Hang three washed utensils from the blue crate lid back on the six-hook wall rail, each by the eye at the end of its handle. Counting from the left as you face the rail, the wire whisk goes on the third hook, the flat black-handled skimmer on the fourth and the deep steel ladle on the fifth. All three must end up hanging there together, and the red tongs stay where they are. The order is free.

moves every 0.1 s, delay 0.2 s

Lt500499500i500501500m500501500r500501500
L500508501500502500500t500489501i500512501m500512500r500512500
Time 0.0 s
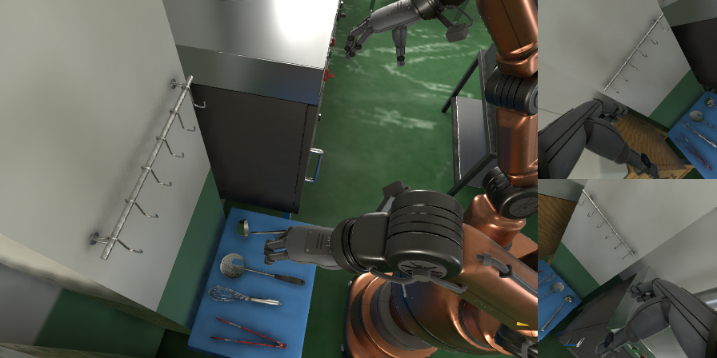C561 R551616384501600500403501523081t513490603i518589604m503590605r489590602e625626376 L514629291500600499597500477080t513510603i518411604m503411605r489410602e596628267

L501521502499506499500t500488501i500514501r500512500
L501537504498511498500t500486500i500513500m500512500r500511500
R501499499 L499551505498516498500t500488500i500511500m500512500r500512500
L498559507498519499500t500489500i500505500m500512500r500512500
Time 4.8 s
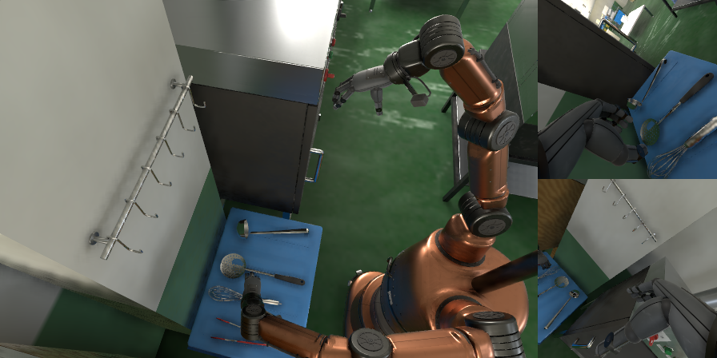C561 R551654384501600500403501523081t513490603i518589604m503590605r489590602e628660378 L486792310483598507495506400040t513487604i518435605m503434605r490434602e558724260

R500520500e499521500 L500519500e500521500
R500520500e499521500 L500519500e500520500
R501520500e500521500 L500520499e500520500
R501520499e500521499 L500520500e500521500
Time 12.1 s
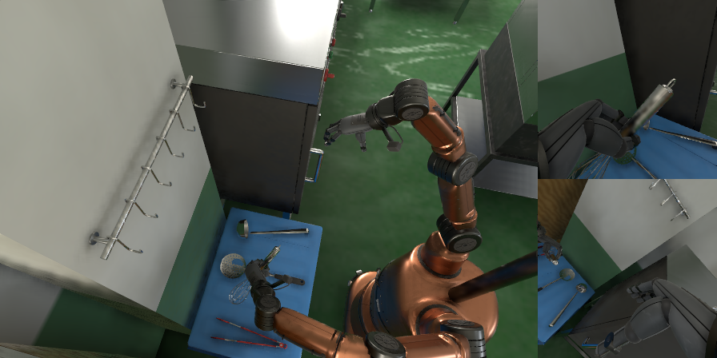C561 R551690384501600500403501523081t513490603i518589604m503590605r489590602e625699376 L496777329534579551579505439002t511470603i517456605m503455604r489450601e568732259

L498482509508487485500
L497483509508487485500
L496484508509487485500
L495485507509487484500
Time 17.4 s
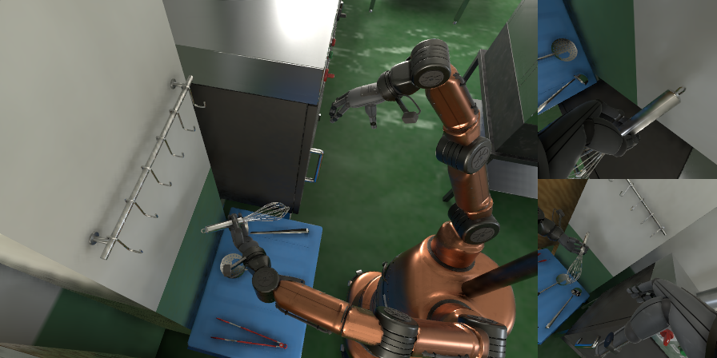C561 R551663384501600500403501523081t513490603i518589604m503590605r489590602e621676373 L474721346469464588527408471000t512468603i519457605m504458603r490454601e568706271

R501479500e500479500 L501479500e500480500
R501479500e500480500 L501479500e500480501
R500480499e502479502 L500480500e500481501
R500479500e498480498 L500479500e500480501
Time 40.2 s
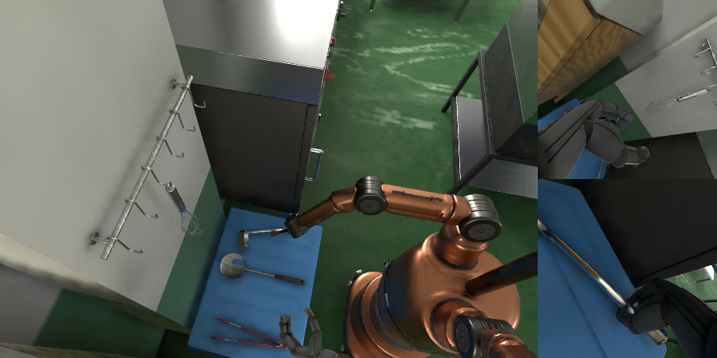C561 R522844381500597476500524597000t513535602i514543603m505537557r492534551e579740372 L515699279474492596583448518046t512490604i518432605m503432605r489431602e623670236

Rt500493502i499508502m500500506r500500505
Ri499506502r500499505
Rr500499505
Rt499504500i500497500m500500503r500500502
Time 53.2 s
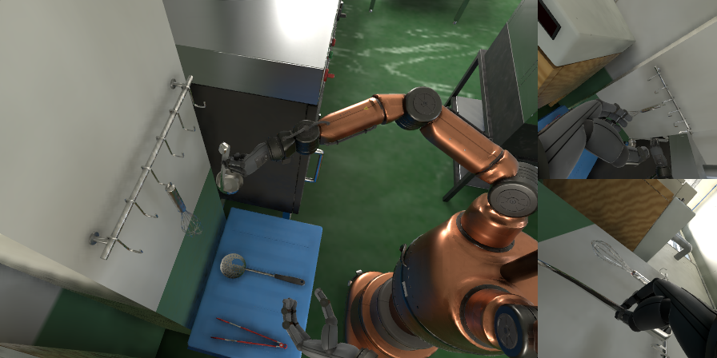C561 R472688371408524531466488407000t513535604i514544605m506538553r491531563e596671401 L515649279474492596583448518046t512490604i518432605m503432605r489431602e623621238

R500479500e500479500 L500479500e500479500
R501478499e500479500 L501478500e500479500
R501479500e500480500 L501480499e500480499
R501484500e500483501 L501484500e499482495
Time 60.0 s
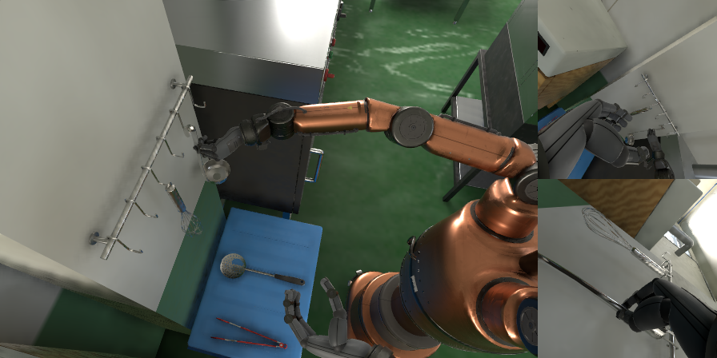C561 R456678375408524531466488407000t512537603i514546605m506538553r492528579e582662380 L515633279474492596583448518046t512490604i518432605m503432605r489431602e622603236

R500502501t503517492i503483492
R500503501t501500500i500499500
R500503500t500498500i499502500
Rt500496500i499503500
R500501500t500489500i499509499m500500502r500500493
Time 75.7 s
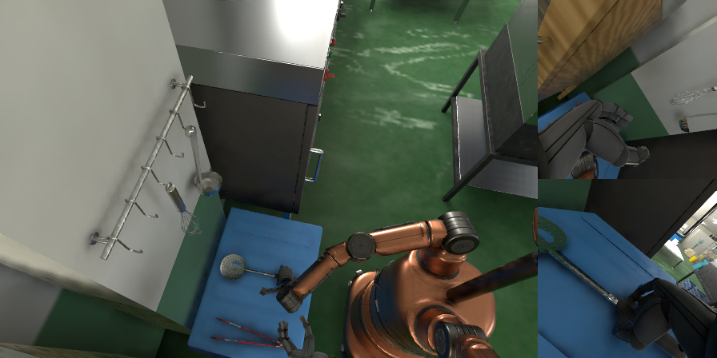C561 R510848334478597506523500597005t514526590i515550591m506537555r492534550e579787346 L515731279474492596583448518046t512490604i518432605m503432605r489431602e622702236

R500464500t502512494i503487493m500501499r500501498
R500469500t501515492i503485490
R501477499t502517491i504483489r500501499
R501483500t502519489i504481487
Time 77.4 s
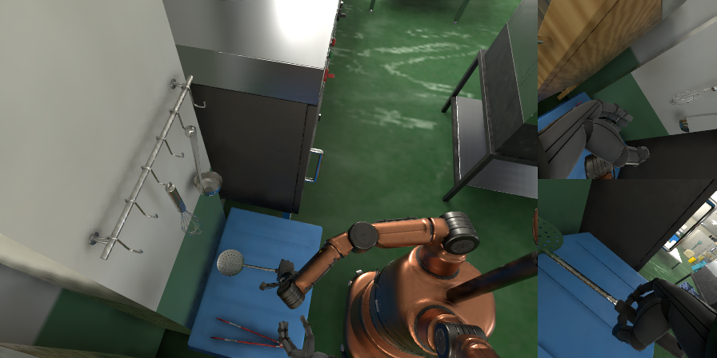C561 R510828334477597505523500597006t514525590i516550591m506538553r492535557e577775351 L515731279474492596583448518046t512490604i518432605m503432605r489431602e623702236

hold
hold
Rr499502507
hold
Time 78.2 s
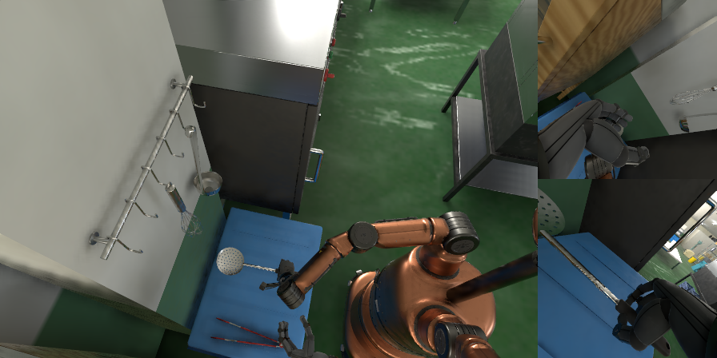C561 R510828334477597505523500597006t513525591i516550591m506538553r491536568e577775351 L515731279474492596583448518046t512490604i518432605m503432605r489431602e623702236

hold
hold
hold
R499497499499496500500
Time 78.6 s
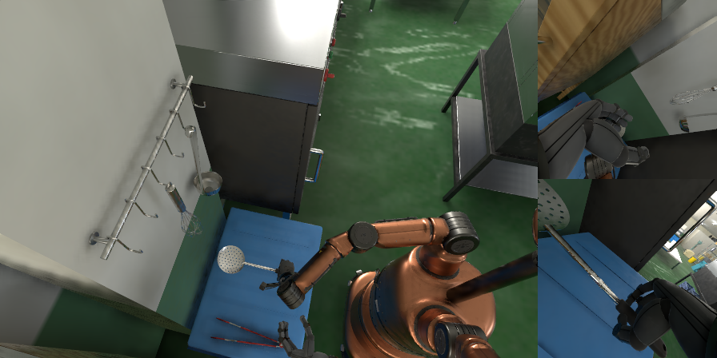C561 R510828334477597505523500597006t514525591i516550591m506538553r492535571e577775351 L515731279474492596583448518046t512490604i518432605m503432605r489431602e623702236

R497494499498491499500e500489509 Le500500499
R495492499497486498500
R494490499496482498500
R493489499496481497500
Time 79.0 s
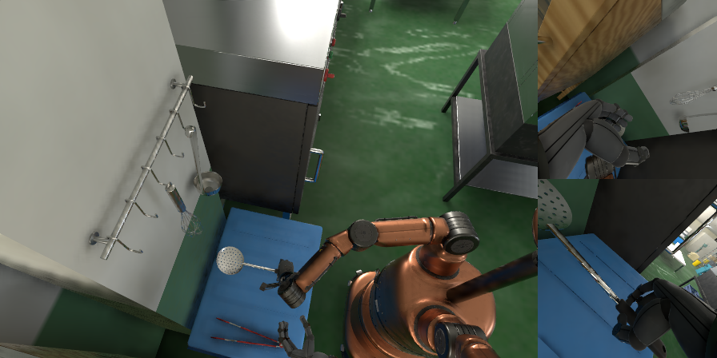C561 R509827334478598503517501599006t514525591i516550591m506538553r492535572e577773352 L515731279474492596583448518046t512490604i518432605m503432605r489431602e623702236

R493488498497480498500
R493488497497480498500
R492488498498480499500
R492487498498480499500
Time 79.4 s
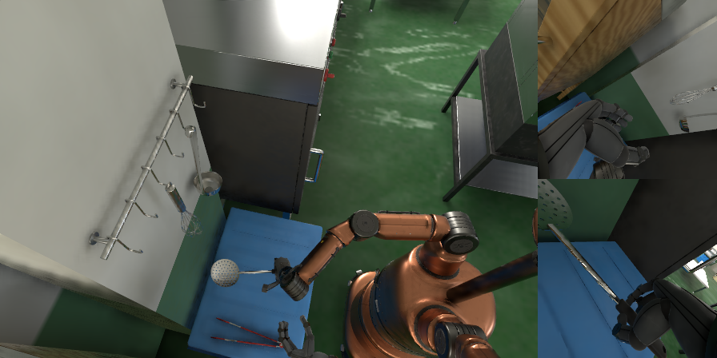C561 R507822333483598492489506599006t514525591i516550591m506538553r492534571e577768360 L515731279474492596583448518046t512490604i518432605m503432605r489431602e623702236

R492487498499480500500
R492487498499480500500e503495514
R492486499500480500500e503495513
R492486499501480501500e503494512
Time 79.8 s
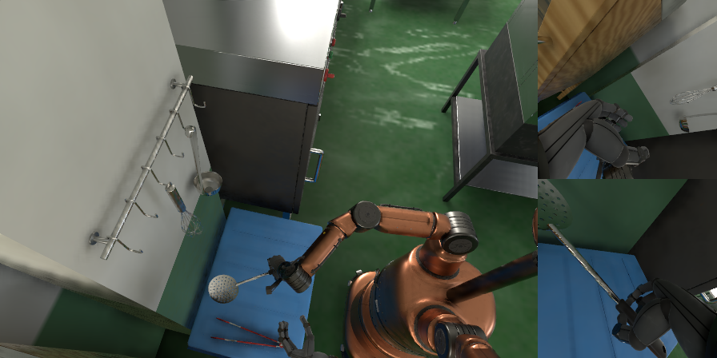C561 R503817332488598485460509591006t514525591i516550591m506538553r492534571e578764365 L515731279474492596583448518046t512490604i518432605m503432605r489431602e623702236

R492486499501480502500e503496513
R492486498501480502500e503495511
R491486499502480502500e503494509
R491485499502480503500e503496510
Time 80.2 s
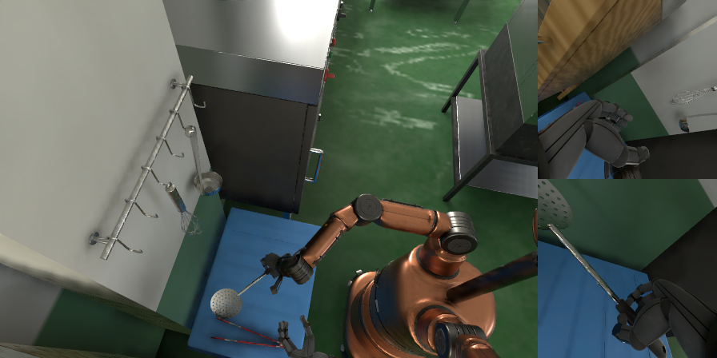C561 R500812331493598483434508575006t514525591i516550591m506538553r492534571e580762371 L515731279474492596583448518046t512490604i518432605m503432605r489431602e622702236

R491485499502481504500
R491485500503481504500
R491485500504481505500
R490484501504481506500
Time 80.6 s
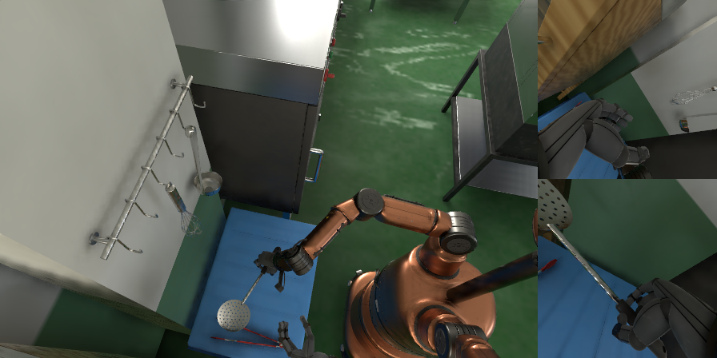C561 R496806330494599484415503552006t514525591i516550591m506538553r492534571e581760375 L515731279474492596583448518046t512490604i518432605m503432605r489431602e622702236

R490485501504481506500
R490485501505482506500
R490484500505482506500
R490483501505482507500
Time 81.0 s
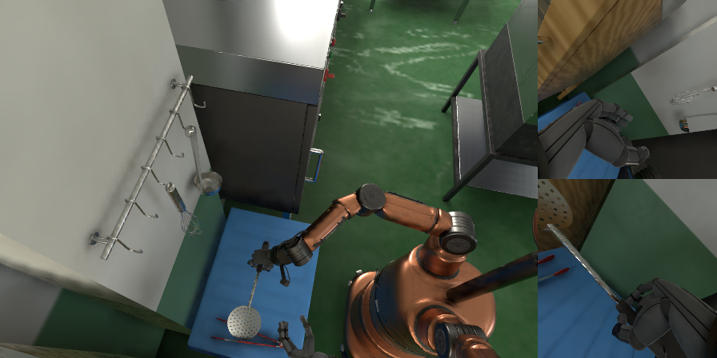C561 R491799331490599488403494525006t514525591i516550591m506538553r492534571e582758378 L515731279474492596583448518046t512490604i518432605m503432605r489431602e622702236

R489484502505482508500e500504505
R489484502506483509500
R489485503506483509500
R489483502507484509500
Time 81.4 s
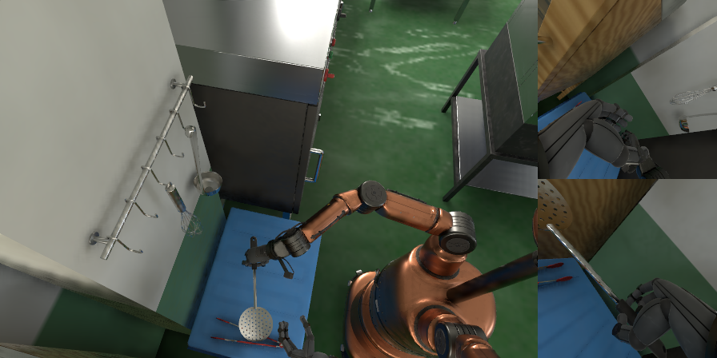C561 R486792331483598493402483497006t514525591i516550591m506538553r492534571e583758380 L515731279474492596583448518046t512490604i518432605m503432605r489431602e622702236

R488483502507484510500
R488483502507484511500
R488484504507485511500
R489485504506487510500
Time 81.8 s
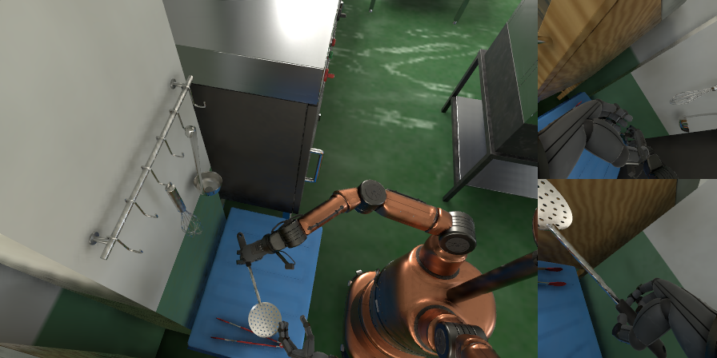C561 R480786332470595497409471470006t514525591i516550591m506538553r492534572e583758380 L515731279474492596583448518046t512490604i518432605m503432605r489431602e623702236

R491487503505489509500
R494490502504492507500
R496493501503494505500
R498496501
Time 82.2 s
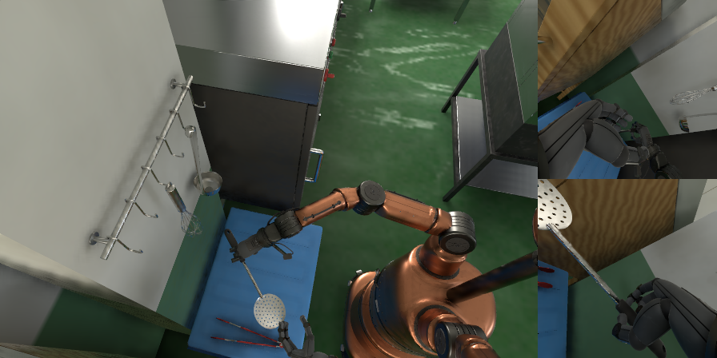C561 R475779334457590498422462450006t514525591i516550591m506538553r492535572e582759380 L515731279474492596583448518046t512490604i518432605m503432605r489431602e623702236

hold
R500499500
hold
hold
R501497500 L500498500
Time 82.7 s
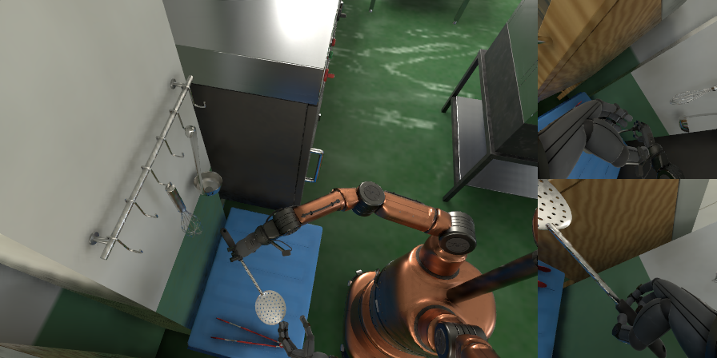C561 R474777334453588498427460445006t514525591i516550591m506538553r492535572e582760379 L515731279474492596583448518046t512490604i518432605m503432605r489431602e623702236

R501494500e499498499 L501495500e500495500
R500491500e499494499 L501491500e500491500
R500489500e500489500 L501488500e500488500
R501486500e500485500 L500486500e500486499
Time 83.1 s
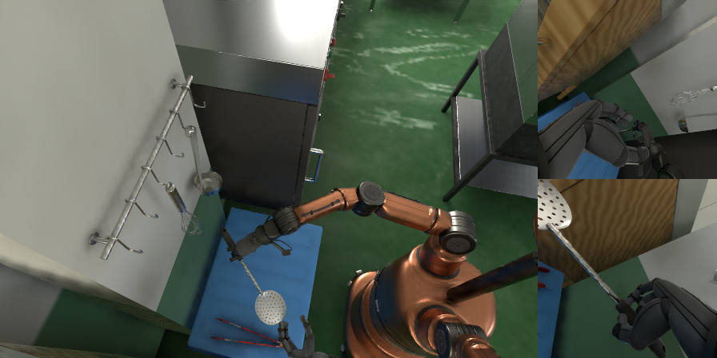C561 R474776334453588498427460445006t514525591i516550591m506538553r492535572e582759379 L515730279474492596583448518046t512490604i518432605m503432605r489431602e623701236

R501482500e500482500 L500483500e499483499
R501479500e500480500 L501479500e500480500
R501476500e500479499 L501476500e501478503
R501474500e500477498 L501474500e501477506
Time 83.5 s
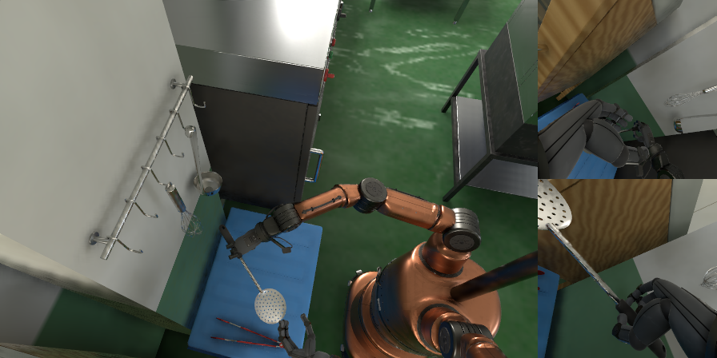C561 R473769334453588498427460445006t514525591i516550591m506538553r492535572e582753379 L515723279474492596583448518046t512490604i518432605m503432605r489431602e622695236

R500475500e500478498 L500476500e500478505
R500479500e500480499 L500479500e500480501
R500481500e500481500 L501481500e500481499
R501480500e500480500 L501481499e500480499
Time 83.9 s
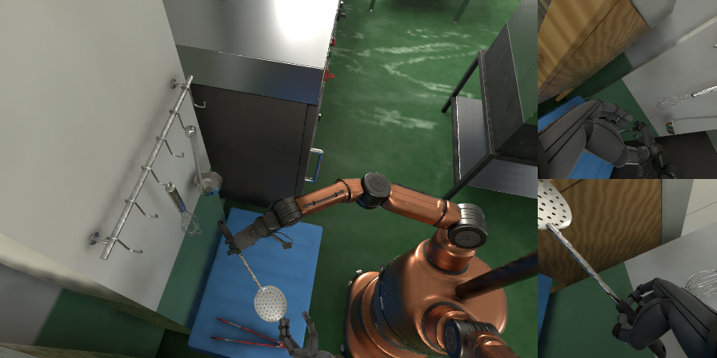C561 R473758334453588498427460445006t514525591i516550591m506538553r492535572e582744378 L515712279474492596583448518046t512490604i518432605m503432605r489431602e623685238

R501479500e500479500 L501479501e500480499
R501478500e500479500 L500479500e500480500
R500479500e500481500 L500480499e499480500
R500479500e500480500 L500479500e500479500
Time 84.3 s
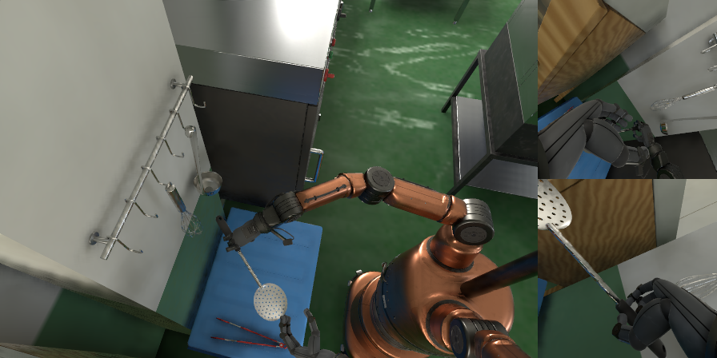C561 R474750334453588498427460445006t514525591i516550591m506538553r492535572e582735379 L515704279474492596583448518046t512490604i518432605m503432605r489431602e623676238

R501478500e500479500 L501478500e500479500
R501479500e500479500 L501479500e500480500
R501480500e500480500 L501480500e500480499
R500478500e500479500 L500479500e500479500
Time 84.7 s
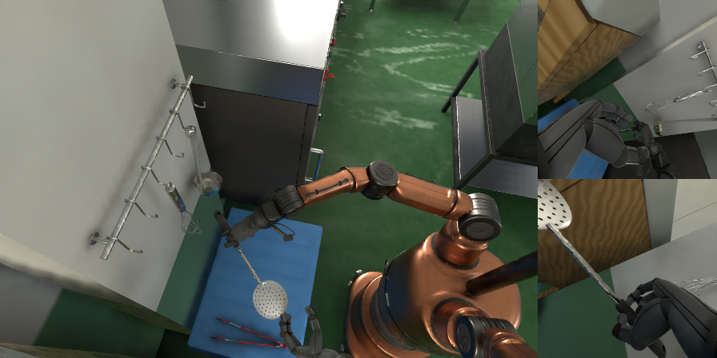C561 R473741334453588498427460445006t514525591i516550591m506538553r492535572e582726378 L515695279474492596583447518046t512490604i518432605m503432605r489431602e623667238

R500478500e500479500 L500479500e500479500
R501479500e500480500 L501479501e500480499
R501479500e500479500 L501479500e500480501
R501478500e500479499 L501478500e500479502
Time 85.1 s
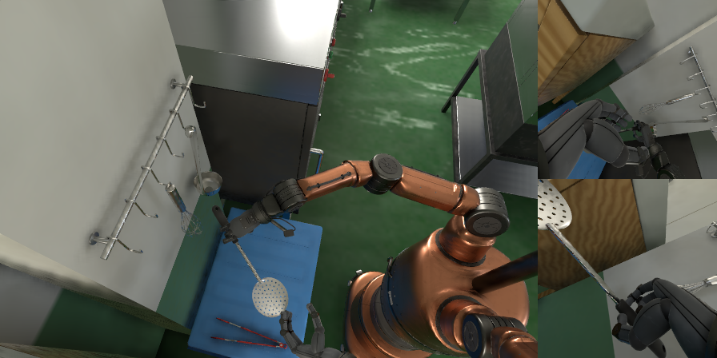C561 R473732334453588498427460445006t514525591i516550591m506538553r492535572e582717378 L515686279474492596583448518046t512490604i518432605m503432605r489431602e623658238

R501479500e500480500 L500479500e500480500
R500480500e500480500 L500480500e500480499
R500480500e500480500 L501480500e500480499
R501479500e500480500 L501480500e500480499
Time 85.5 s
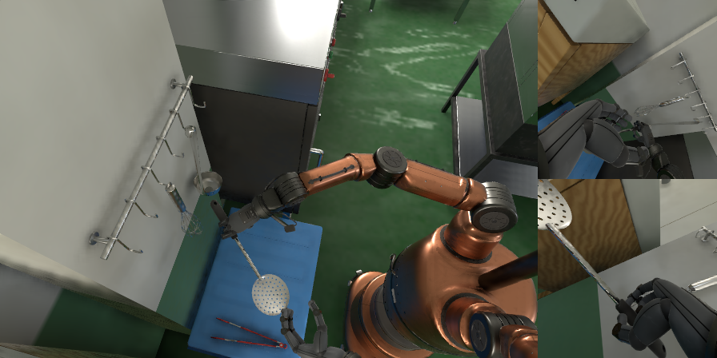C561 R474723334453588498427460445006t514525591i516550591m506538553r492535572e582708379 L515677279474492596583448518046t512490604i518432605m503432605r489431602e623649238

R501478500e500480500 L501479500e500480500
R501479500e500480500 L501479500e500480500
R501480500e500480500 L500480500e499480499
R500479500e500479500 L500480500e499480499
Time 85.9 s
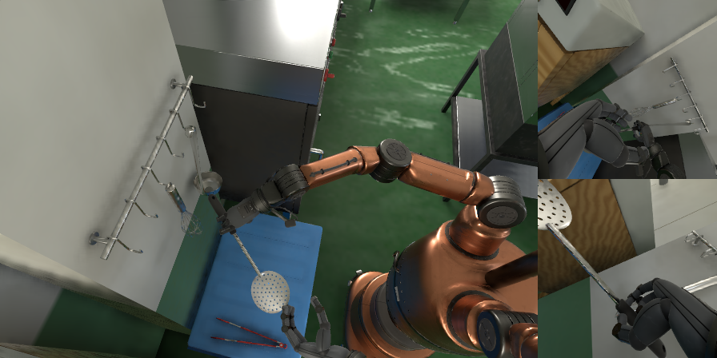C561 R473714334453588498427460445006t514525591i516550591m506538553r492535572e582699378 L515668279474492596583448518046t512490604i518432605m503432605r489431602e623640238

R500478500e500479499 L501478500e500479500
R501478500e500479500 L501478499e500479501
R501479500e500479500 L501479500e500479501
R501479500e500479500 L500480501e499480499
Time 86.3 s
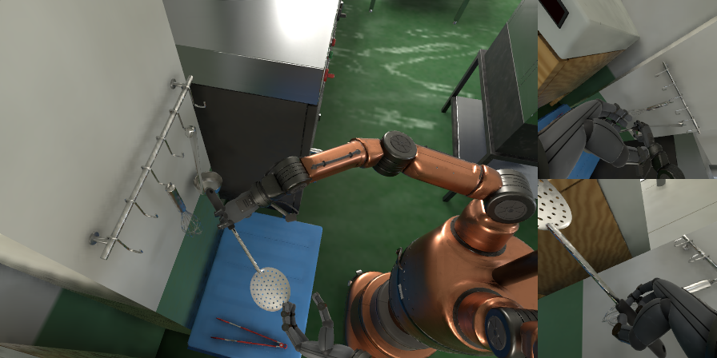C561 R473705334453588498427460445006t514525591i516550591m506538553r492535572e582690378 L515659279474492596583447518046t512490604i518432605m503432605r489431602e623631238

R500478500e500479500 L500479500e500480500
R500479500e500480500 L501479500e500480500
R501479500e500480500 L501480500e500480499
R501479500e500480500 L501479500e500480499
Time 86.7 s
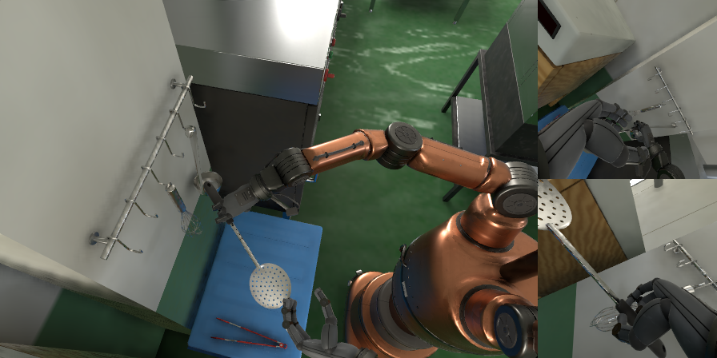C561 R473696334453588498427460445006t514525591i516550591m506538553r492535572e582681378 L515650279474492596583448518046t512490604i518432605m503432605r489431602e623622238

R501479500e500480500 L501479500e500480500
R501479500e500480500 L500479500e500480501
R501480500e500480500 L500481500e499480500
R500481500e500481500 L501482500e499481497
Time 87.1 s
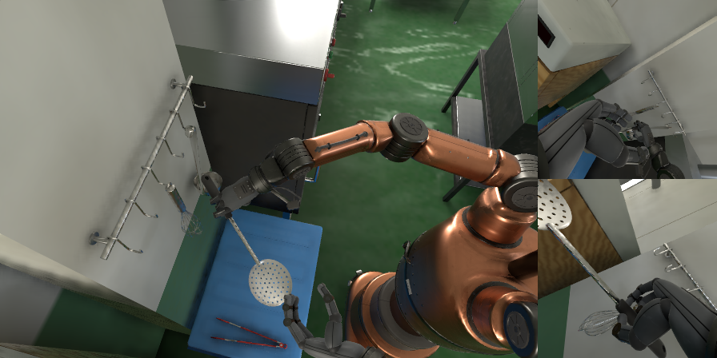C561 R474687334453588498427460445006t514525591i516550591m506538553r492535572e582672378 L515641279474492596583447518046t512490604i518432605m503432605r489431602e623613238

R500484500e500482501 L501484500e499482494
R501487500e500485502 L501487500e499485495
R501490500e500489501 L501490500e499489498
R501493500 L500493500e500494500
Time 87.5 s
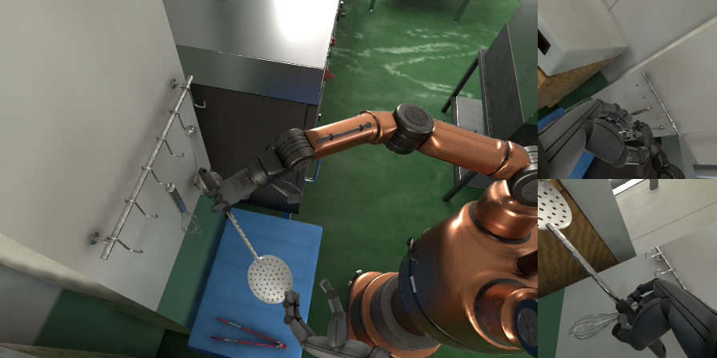C561 R473680334453588498427460445006t514525591i516550591m506538553r492535572e582664379 L515633279474492596583448518046t512490604i518432605m503432605r489431602e623605237

hold
hold
R500498500
hold
hold
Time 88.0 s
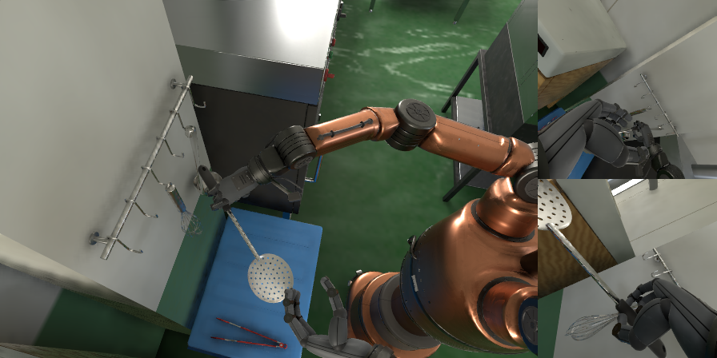C561 R474678334453588498427460445006t514525591i516550591m506538553r492535572e582661379 L515631279474492596583447518046t512490604i518432605m503432605r489431602e622602236

L501499500
R501496500e500496500 L501496500e500496500
R501489500e500489500 L501489500e500489500
R501480500e500482500 L501481500e500482500
